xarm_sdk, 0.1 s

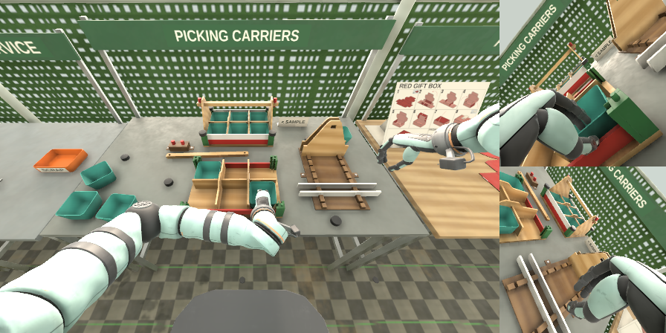R 438 -364 243, 0 0 -100, 94 34 0, 15, tips 12 25 104, 18 53 105, 3 53 105. L 424 -47 57, 32 -1 -95, -94 -8 -32, 19, tips 13 -23 103, 17 -55 105, 4 -55 105. Base. Head 0 42. Camera 135 -2 578, 66 0 -75, 0 -100 0
right.set_servo_cartesian([438.5, -363.8, 242.8, 179.8, -0.1, 110.1])
right.set_gripper_position(163)
right.move_thumb(12.3, 25.1, 104.3)
right.move_index(18.0, 53.3, 105.1)
right.move_middle(2.9, 53.1, 105.0)
left.set_servo_cartesian([424.1, -47.0, 56.7, -161.3, -2.2, -85.9])
left.set_gripper_position(200)
left.move_thumb(12.6, -23.0, 103.5)
left.move_index(17.4, -54.7, 105.4)
left.move_middle(3.8, -54.5, 105.2)
base.move(0.0, 0.0, 0.0)
head.move(-0.1, 42.0)

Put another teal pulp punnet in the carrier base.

right.set_servo_cartesian([438.5, -363.7, 242.8, 179.8, 0.0, 110.2])
right.set_gripper_position(160)
right.move_thumb(12.2, 25.4, 104.2)
right.move_middle(2.9, 53.6, 105.5)
left.set_servo_cartesian([424.0, -47.0, 59.5, -161.3, -2.2, -85.9])
left.set_gripper_position(244)
left.move_thumb(12.6, -18.9, 105.1)
left.move_index(17.4, -55.1, 105.3)
left.move_middle(3.8, -55.1, 105.1)
base.move(0.1, 0.1, 0.0)
